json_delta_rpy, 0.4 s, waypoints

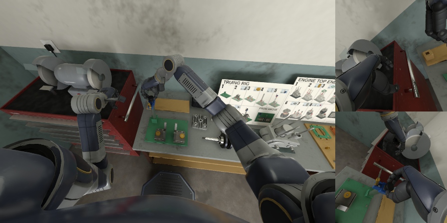R 502 143 270, 0 0 -100, 11 99 0, 22, tips 14 29 124, 24 66 125, 7 66 125, -10 40 63, -21 39 57. L 464 332 257, 21 8 -97, -94 -25 -23, 56, tips 15 -12 125, 24 -82 125, 7 -83 125, -10 -40 66, -22 -39 59. Base. Camera 105 8 730, 56 6 -82, 11 -99 0

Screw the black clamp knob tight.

{"right": {"position": {"x": -0.2, "y": 0.4, "z": 0.4}, "rotation": {"roll": 0.0, "pitch": 0.0, "yaw": -48.7}, "grip": 0.08, "thumb": {"thumb_x": 3.2, "thumb_y": 16.0, "thumb_z": -3.8}, "index": {"index_x": -1.4, "index_y": -9.3, "index_z": -2.1}, "middle": {"middle_x": -0.2, "middle_y": -7.1, "middle_z": -2.1}, "ring": {"ring_x": 0.1, "ring_y": 0.0, "ring_z": -4.9}, "little": {"little_x": 0.1, "little_y": 0.8, "little_z": -3.8}}, "left": {"position": {"x": -0.2, "y": 1.3, "z": -0.5}, "thumb": {"thumb_x": 0.1, "thumb_y": 0.3, "thumb_z": 0.0}, "index": {"index_x": 0.0, "index_y": -0.2, "index_z": 0.0}, "middle": {"middle_x": 0.0, "middle_y": -0.1, "middle_z": 0.0}, "ring": {"ring_x": -0.1, "ring_y": 0.1, "ring_z": -0.8}, "little": {"little_x": 0.2, "little_y": 0.0, "little_z": 0.1}}, "base": {"forward": 0.0, "left": 0.3, "turn_left": 0.0}}
